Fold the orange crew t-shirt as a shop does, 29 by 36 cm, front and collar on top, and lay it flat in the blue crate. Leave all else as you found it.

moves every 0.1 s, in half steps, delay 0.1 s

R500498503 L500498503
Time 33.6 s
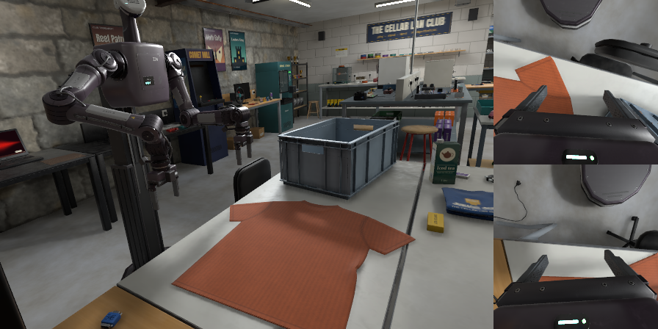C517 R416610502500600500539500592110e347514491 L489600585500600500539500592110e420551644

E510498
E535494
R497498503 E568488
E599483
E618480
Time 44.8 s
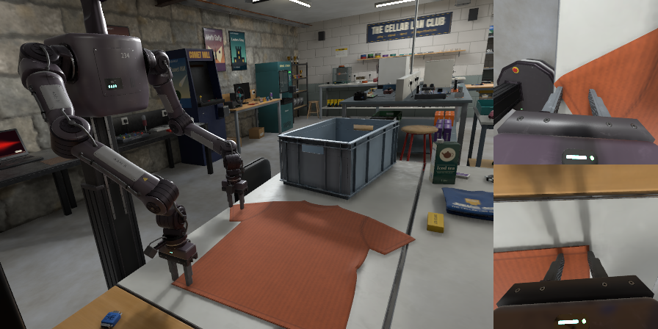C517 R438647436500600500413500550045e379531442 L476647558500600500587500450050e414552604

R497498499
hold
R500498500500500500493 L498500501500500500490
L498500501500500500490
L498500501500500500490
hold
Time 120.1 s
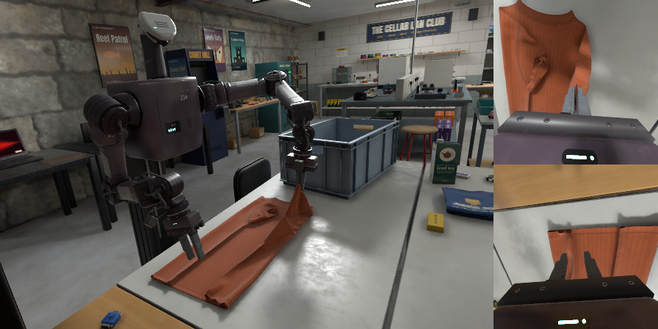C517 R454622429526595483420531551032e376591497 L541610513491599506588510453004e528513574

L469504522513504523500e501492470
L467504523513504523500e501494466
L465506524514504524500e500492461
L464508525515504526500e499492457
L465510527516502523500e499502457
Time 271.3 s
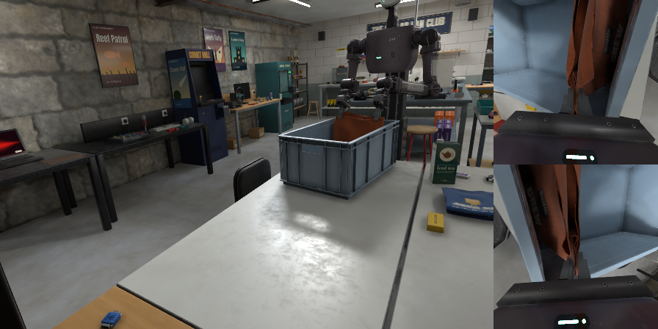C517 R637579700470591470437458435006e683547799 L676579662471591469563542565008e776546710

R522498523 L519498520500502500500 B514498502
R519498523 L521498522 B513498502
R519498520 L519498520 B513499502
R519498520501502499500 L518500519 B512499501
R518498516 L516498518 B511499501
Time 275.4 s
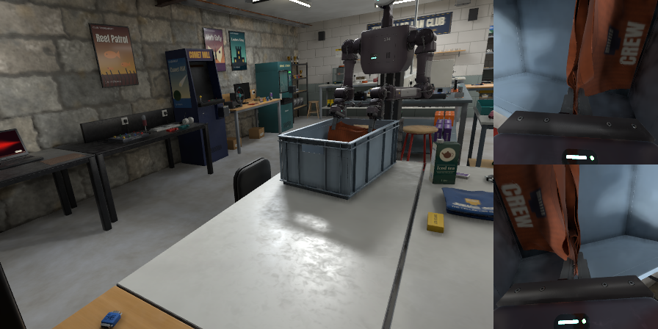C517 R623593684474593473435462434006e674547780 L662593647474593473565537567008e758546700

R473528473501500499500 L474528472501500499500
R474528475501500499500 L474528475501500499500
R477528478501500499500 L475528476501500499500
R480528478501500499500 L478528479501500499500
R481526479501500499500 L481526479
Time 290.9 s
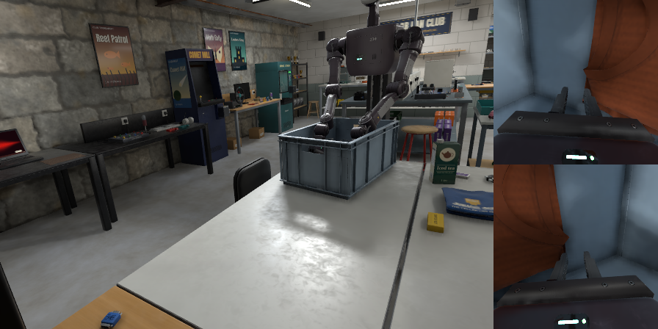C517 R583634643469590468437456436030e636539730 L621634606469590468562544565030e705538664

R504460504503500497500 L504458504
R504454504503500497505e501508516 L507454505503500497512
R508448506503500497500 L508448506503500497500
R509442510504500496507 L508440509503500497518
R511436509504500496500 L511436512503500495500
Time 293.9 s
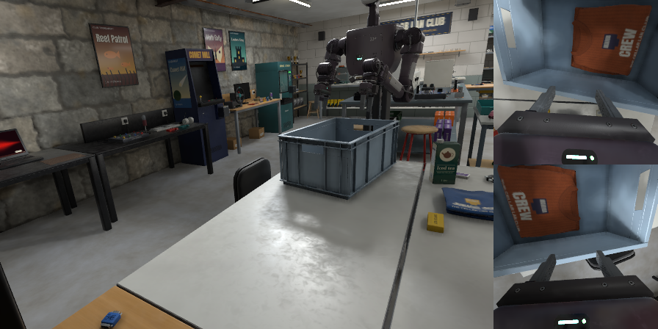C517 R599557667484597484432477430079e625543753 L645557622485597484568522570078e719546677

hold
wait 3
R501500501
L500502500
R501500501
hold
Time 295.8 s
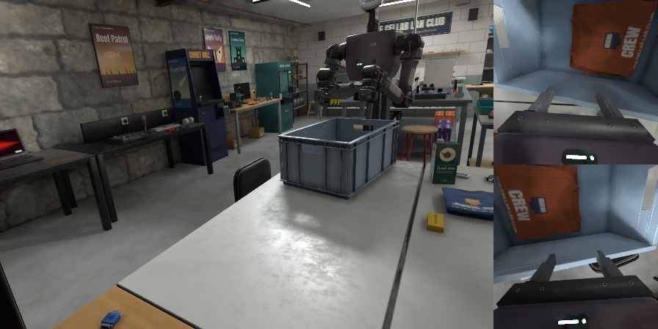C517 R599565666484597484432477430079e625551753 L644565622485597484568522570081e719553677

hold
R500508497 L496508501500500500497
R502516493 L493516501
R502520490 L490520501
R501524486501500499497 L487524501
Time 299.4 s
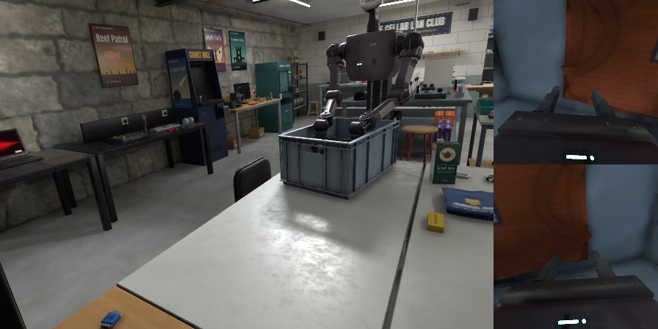C517 R592633651488599487432483429063e638549734 L628633614488598487568518571063e708548667

R500508503501500499500 L501508501501500499500
R501510501503500497500 L501512501503500497500
R501514501503500497500 L501514501503500497500
R501518501503500497500 L501516501503500497500
R501518501503500497500 L501518504503500497497
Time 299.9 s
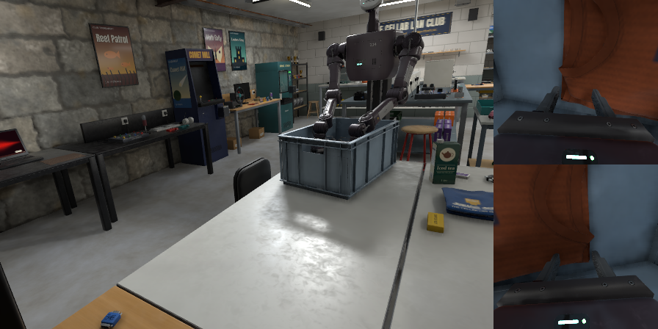C517 R591636651490599489431486429063e636547731 L628636614490599490569515571063e705547666

R501518501503500497500 L500516503503500497500
R501516501503500497500 L501516501503500497497
R503516503503500497500 L503516500503500497500
R503514503503500497500 L503514503503500497500
R503510503503500497500 L503510503503500497500
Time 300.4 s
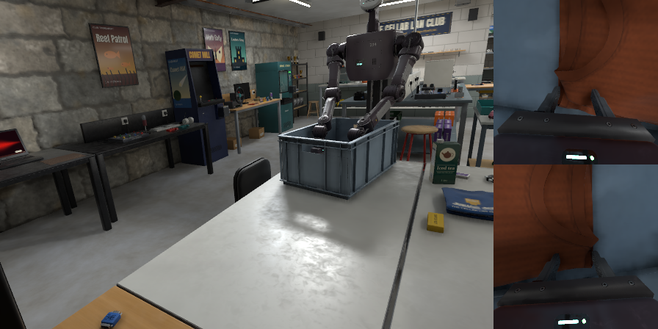C517 R592642651493599492431490428062e633544726 L628642614492599493569511572060e699543663

R501508504 L503508503
hold
hold
hold
hold
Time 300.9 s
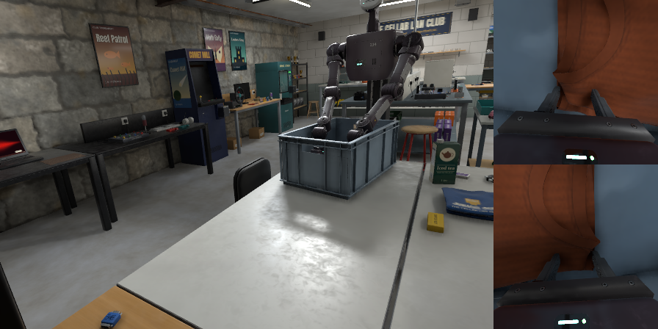C517 R592643651494600494431491428062e632542723 L628643614493600494569509572060e696540661

hold
R503500503500500500491 L504500504500500500494
R504500504500500500488 L505500506499500501490
R505500506499500501500
R504500507 L508502506499500501487
R502500506497500503495 L509502508499500501500
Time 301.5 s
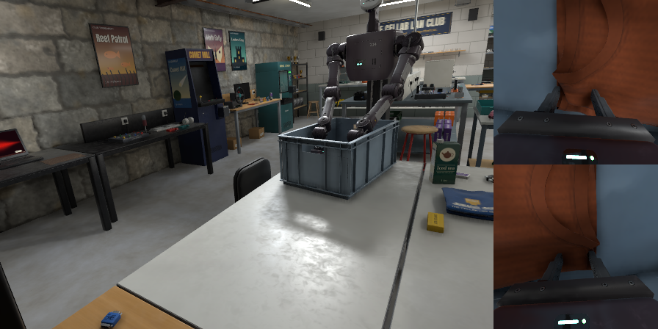C517 R592643651494600493431491428050e632542724 L628643615493600493569510571059e696540661

R504500507497500503490 L507500505497500503490
R504500507 L505502503
R502500506499500501497 L505502503499500501497
R502500506 L507500505497500503500
R505498506497500503497 L508500506497500503495
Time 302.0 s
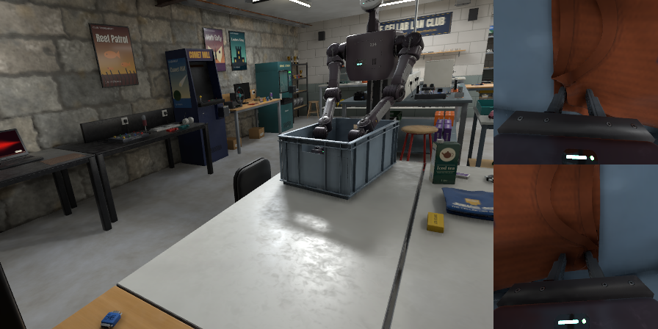C517 R593643652493599492431489428037e634544726 L629643616492599492569511571039e699543663

L508500506497498503500
R505498506497500503500 L507498505497500503500
R505496506496500504500 L507498507497500503500
R505496506 L507498507497500503500
R502496506
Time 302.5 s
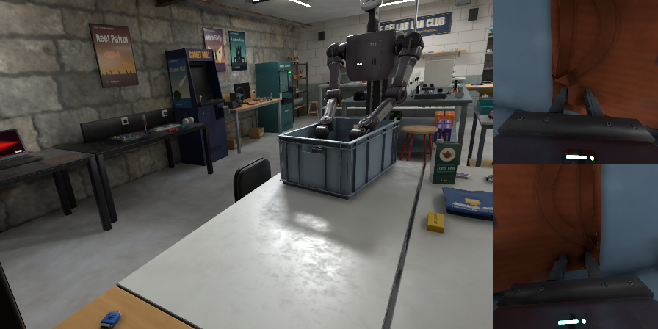C517 R594643653490599489431485429034e636547730 L630643617489599490568515571034e703546666

R501498504500500503500 L505498503
hold
R501498501500500500500
hold
hold
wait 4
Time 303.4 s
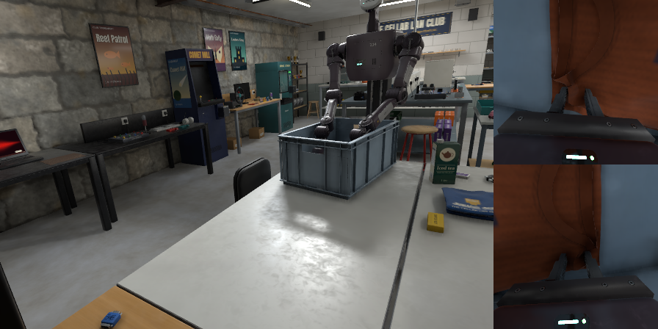C517 R594643653490599489431485429035e637547731 L631643617489599489569515571034e705547667

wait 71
R503500503500500500490 L503500503499500501490
R504500504500500500490 L504498504499500501490
R505498506500500500490 L507498505500500500490
R505498506
R504498504499500501490 L504498504500500500490
R504498504499500501490 L504498504500500500490
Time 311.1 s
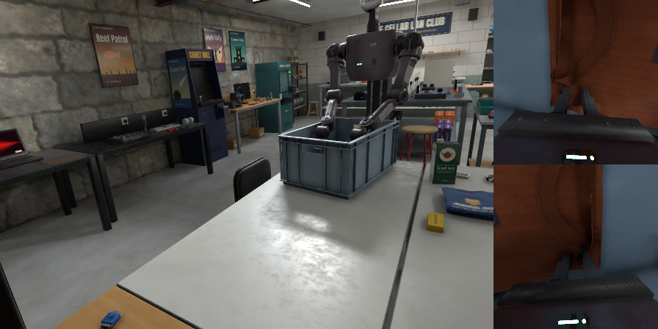C517 R595643654490599489431485429025e638548732 L631643618489599489569516571024e706547668

R502498506500500500492 L504498504500500500492
R502498506500500500493 L504498504500500500493
R504498504 L504498504
R504498504 L504498504500500500495
R503496503
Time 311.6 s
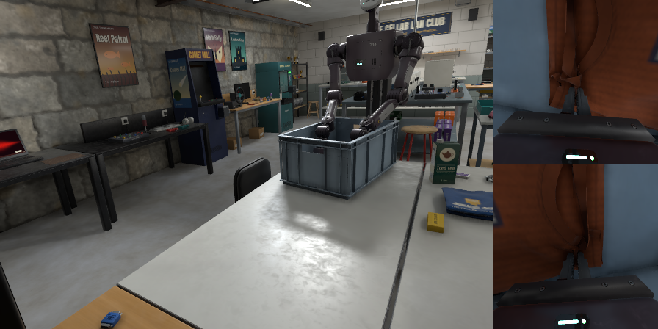C517 R595643655489599489431484429008e639549733 L632643618489599489569516571005e707548668

R504496504 L503498503
hold
L504498502
hold
hold
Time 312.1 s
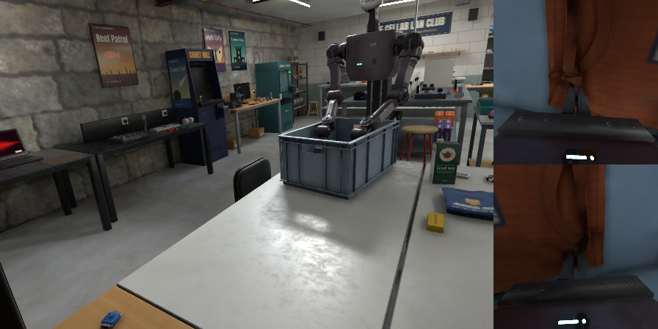C517 R596642655489599489431484429008e639549734 L632642619489599489569516571003e708548669

hold
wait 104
R500494503 L503492503499500501500
R501488504 L503488503
R504482504 L504484504
R504480504499500501500 L504480504499500501500
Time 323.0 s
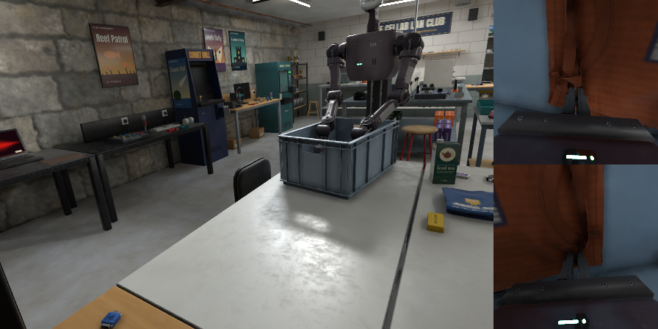C517 R596641655489599489431484429008e640549735 L633641619488599489569516571003e709549670

R502478506 L504478504
R504476507499500501500 L504476504499500501500
R504472504 L504472504
R507472505499500501500 L507470505499500501500
R507470505497500503500 L507468505497500503500
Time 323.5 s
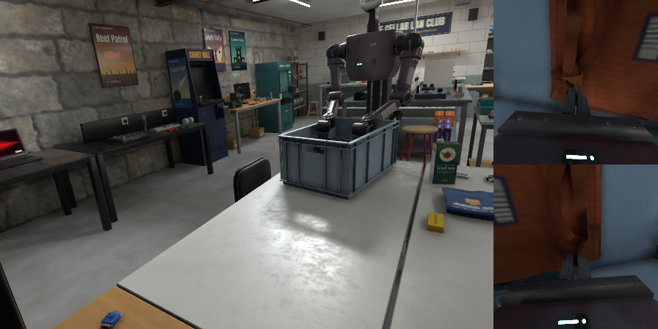C517 R597634656488598487431483429008e642551739 L633635620487598488568518571003e713551672

R507468507 L507468507
R507462507499500501500 L508464509e517504501
R508460509499500501500 L508462509499500501500
R509460510500500503500 L509458508497500503500
R511458509500500503500 L509458510
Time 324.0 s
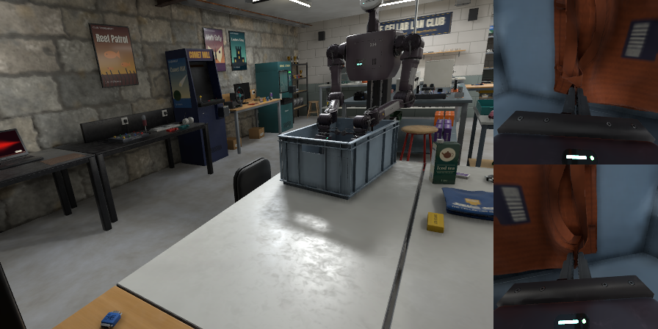C517 R598625658487598485432480430008e644553745 L635625622485598486568520570003e719553675

R508458509499500501500 L509458510
R508464509499500501500e493504519 L509462508499500501500
R505468506499500501500 L507468505
R504474504499500501500 L504474504499500501500
R501480501499500501500 L500480500
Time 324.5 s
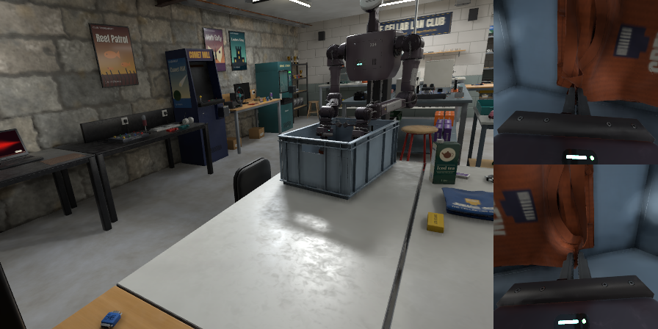C517 R600615660485598484432478430008e643554751 L637615623484598485568522570003e724554678

R499484499499500501500 L499484499497500500500
R496484496 L496484496
R495486494 L495486494499500501500
R493488493499500501500 L493488493
R493490493 L495490494
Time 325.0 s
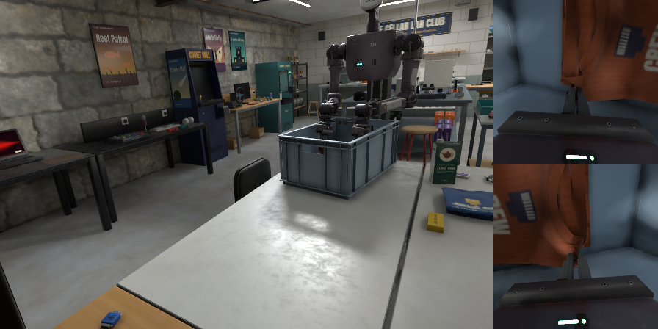C517 R599611658484597483432477430008e642554751 L636611622484597483568523570003e724554677

R495492494 L495494494499500501500
R495496494 L493496495
R493498495 L495496494
R495498497499500501500 L495496494
hold
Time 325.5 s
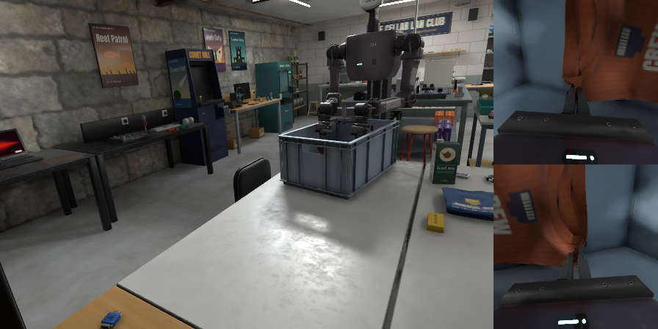C517 R597610656484597483432477430008e641554749 L634610620483597483568524570003e722554676

R500498500
hold
hold
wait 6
R500498500 L500498500499500501500
R499498499 L497500497
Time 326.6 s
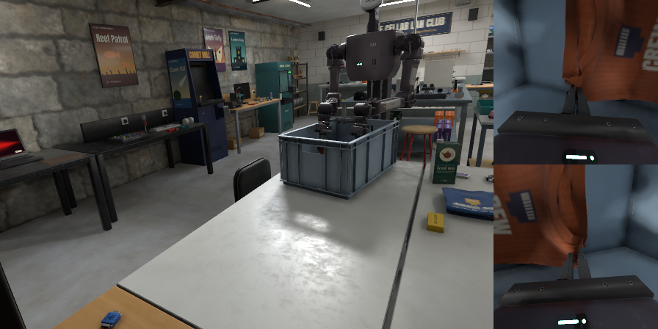C517 R597610656484597482432476430008e641554748 L634610620483597483568524570003e722554675

R496498496 L496500496
R495498494499500501500 L496498496499498501500
R495500494 L495498494
R496502496499500501500 L495500494499500501500
R493500495 L493500493
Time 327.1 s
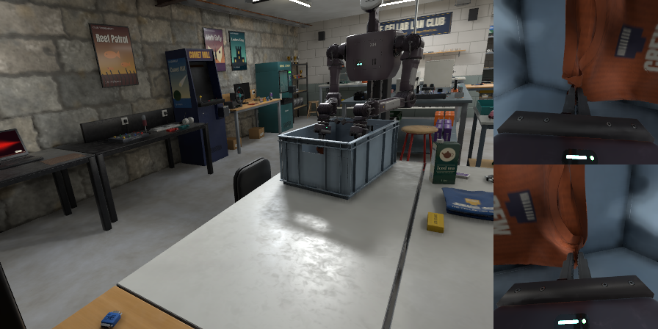C517 R596610654483597482432475431008e641553747 L633610618482597482567525570003e721553674

R492500494499500501500 L493500493497500503500
R492502491 L492502491
R492504491497500503500 L492504491
R491504490 L491504490499500501500
R491508492499500501500 L491506490497500503500
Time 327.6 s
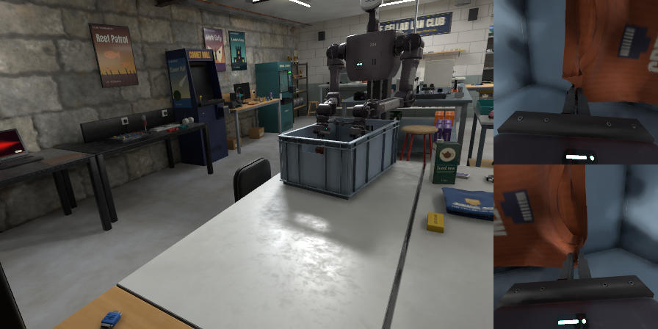C517 R593611651482596480433473431008e640553745 L630611615481596481567527569003e719553673

R489512491497500503500 L489514491496500504500
R491520490497500505500 L489522491496500504500
R489528488497500505500 L489528488496500504500
R489536488496500504500 L489534488496500504500
R489538491496500504500 L489538491496500504500
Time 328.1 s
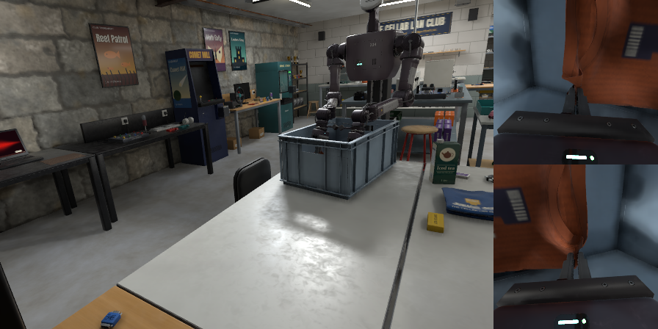C517 R590617648479595478434469432008e640552741 L627617612478595478566531568003e716552671

R491538492496500504500 L491538492497500505500
R493536493496500504500 L492534494497500505500
R495534494496500504500 L495534494496500504500e487490485
R493530495496500504500 L495532494496500504500e487490482
R495530497496500504500 L496530496496500504500
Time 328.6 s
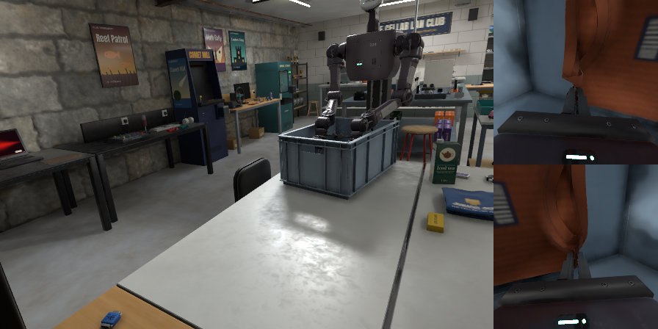C517 R587628645475594475435465433008e639550737 L624628609475593474565536567003e713550669

R497530497 L496528498496500504500
R497526497497500503500 L497524497496500504500
R497522497496500504500 L497524497497500503500
R499522501 L499522499497500503500
R499518501497500503500 L500516500497500503500
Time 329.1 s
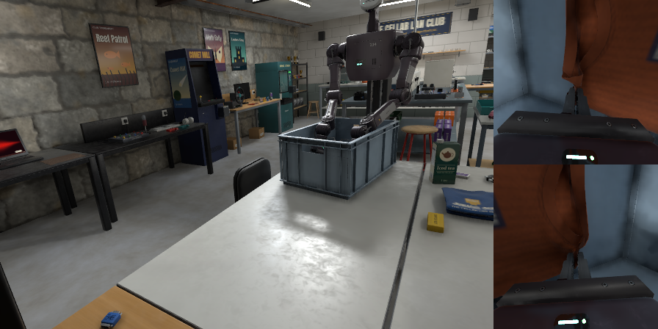C517 R586636644473592472436461434007e638549734 L623636608473592472564539566003e710548667

R500512500 L500512500
R501506501 L500506500499500501500
L501502501
hold
hold
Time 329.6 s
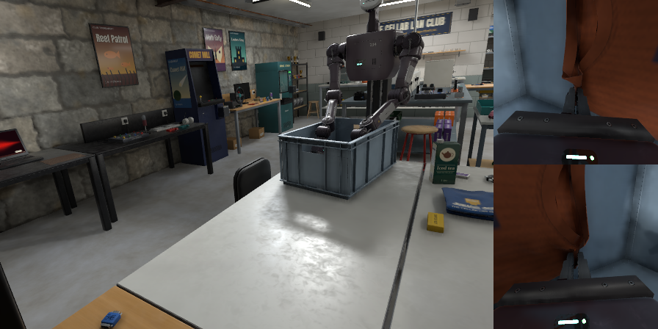C517 R586639644472591471436459435007e638548733 L623639607472591471563541566003e708548666

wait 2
R501498501501500499508 L503498503501500499512
R503498503504500496512 L503496503504500496516
R503498503504500496500 L503496503504500496500
R503496503504500496517 L503498503504500496522
R503496503504500496500 L503498503504500496500
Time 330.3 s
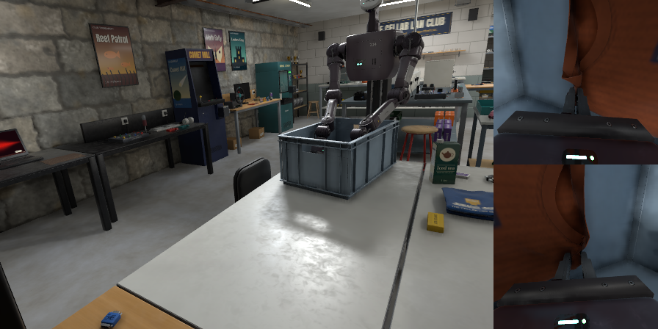C517 R586639644474593474435463433024e637548731 L623639608474593473564537567011e707547666

R503496503504500496506 L503496503504500496513
L504496504
R503496503502500496506 L504496504501500499505
R504496504 L505496503503500497500
R504494504501500499506 L505494503503500497506
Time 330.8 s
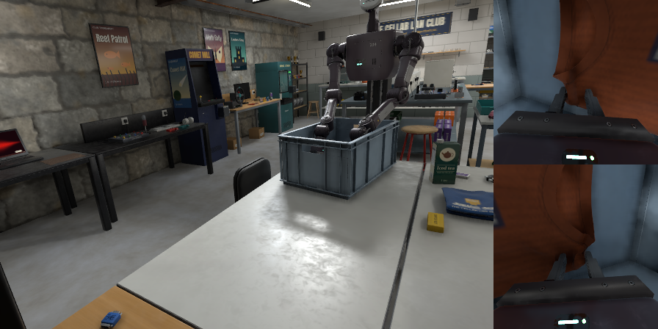C517 R586639644478595476434468432036e636547730 L623639608477594477565533568036e705546665

R502496506503500497500
R502496506 L504496504500500497500
R505496506501500499500 L505496506502500496500
R505496506503500497500 L504494504503500497500
L503496503
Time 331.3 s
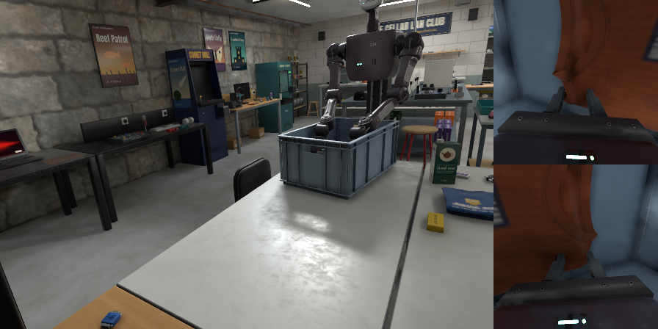C517 R587638645480595478433470432042e636547730 L624638609479595478566530569042e705546665

R501496501
hold
hold
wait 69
R499496501499500501500 L500494500
R496494498 L497492497499500501500
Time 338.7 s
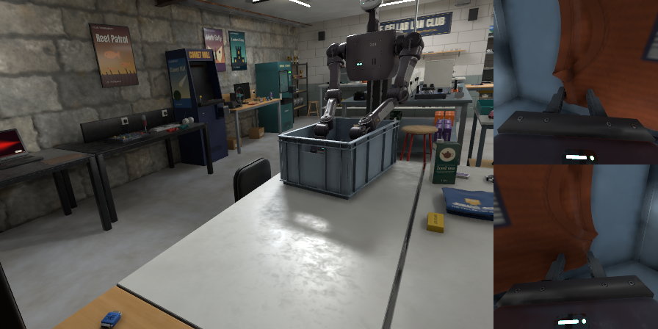C517 R587638645480596479433471432042e636547730 L624638609479596479566529569042e705546665

R495492494497500503500 L496492496497500503500
R492490491e486494494 L496492496497500503500
R492492491498500504500 L495492494497500503500
R491492492497500505497 L492492494496500504500
R491494492496498504500 L492494494496500504500
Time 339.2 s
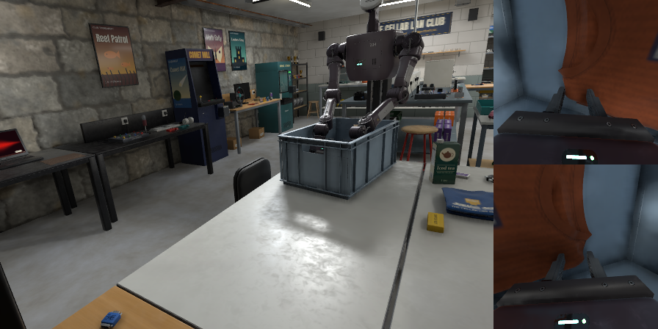C517 R585636643477595477434468432042e635546730 L622636607477595477565533568042e705546664

R491496492496500504500 L493496493496500504497
R492498494496500504500 L493496493496500504500
R493498493496500504500 L495500494496500504500
R492502494496500504500 L495504494496500504495
R495506494494500505496 L495506494494500505500
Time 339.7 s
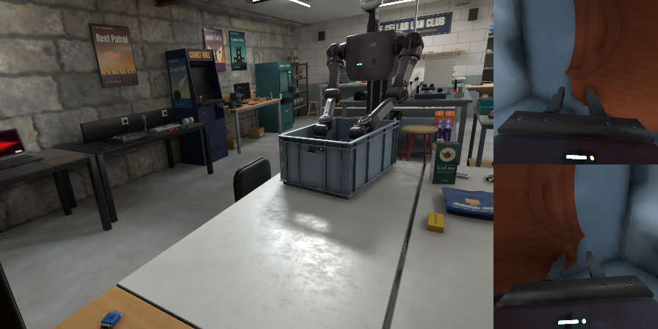C517 R582636640474593473435463433039e634545728 L620636605474593473564538567039e704545664

R495512497494500505500 L493510495494500505500
R493512495494500505500 L493512495495500507497
R495510494494500505500 L495510494495500507500
R495510494496500504497 L495510494496500504500
R496510496497500503500 L495508494496500504500
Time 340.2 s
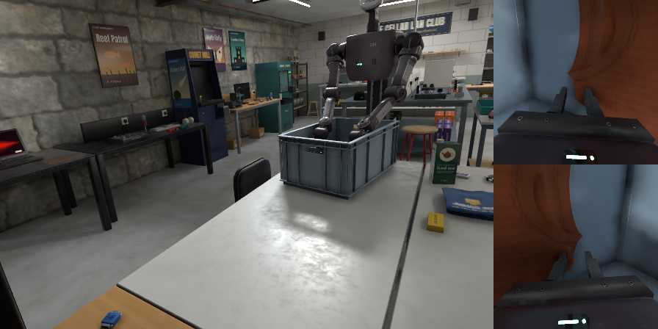C517 R580640638470590468437456435032e632544726 L618640603469590468562544565034e701544663

R496506496496500504500 L496506496496500504500
R495504497 L497504497
R495500497497500503500 L497500497497500503497
R493498495497500503500 L496500496497500503500
R496498496497500503497 L495500494497500503496
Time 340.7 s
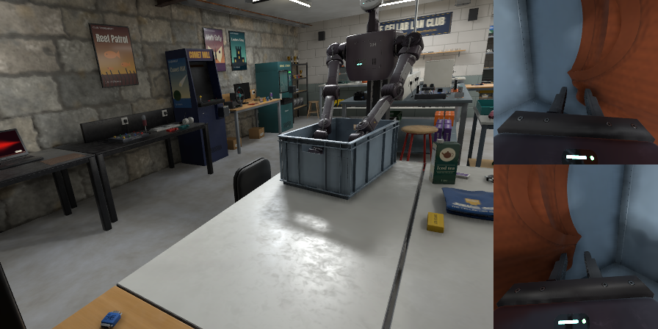C517 R579642636467588466439453437032e629539720 L616642601467588466561548563034e696540661

R499496493497500503500 L496500498497500503500
R497498497 L500498500e473470484
R499496501499500501500e485480486 L504498502499500501500e481478488
Re494500502 L506496500e492490494
Le500498497
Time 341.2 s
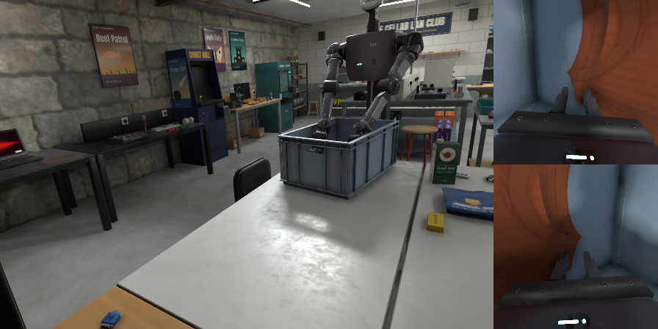C517 R577642634466587464440450438029e626532713 L614642599465587464560550563030e688533657

hold
hold
hold
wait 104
R501488504e497522527 L505492503
R502480506501500499500e498544552 L505484503501500499500
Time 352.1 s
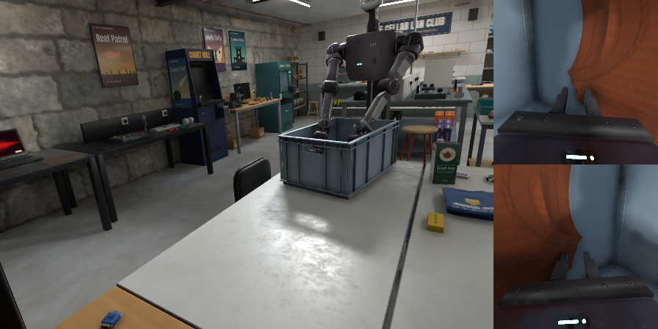C517 R577642634465587464440450438029e626532713 L614642599465586464560550562030e688533657

R505476509e500540551 L505474503
R505470506501500499503 L507468505501500499503
R504464504501500499500 L505466503501500499500
R503462503501500499505 L503464500501500499505
R502460506503500497500 L501460501503500497500
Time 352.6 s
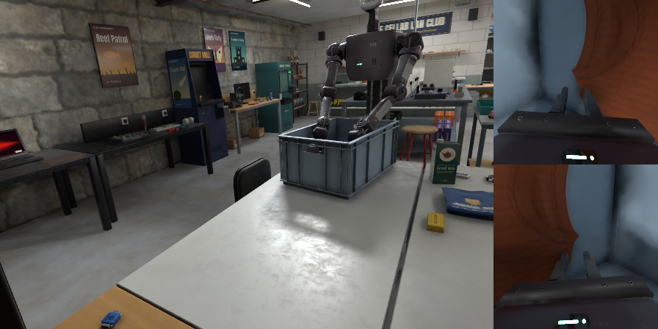C517 R578636635467588466439452437029e626543727 L615636599466587465561548563030e700542660

R504456504503500497506 L503456503503500497508
R507452507503500497500 L505452506503500497500
R511448509502500496506 L509448510504500496505
R513442512504500496500 L512444513504500496500e521508500
R513440515504500496506 L513440515504500496506
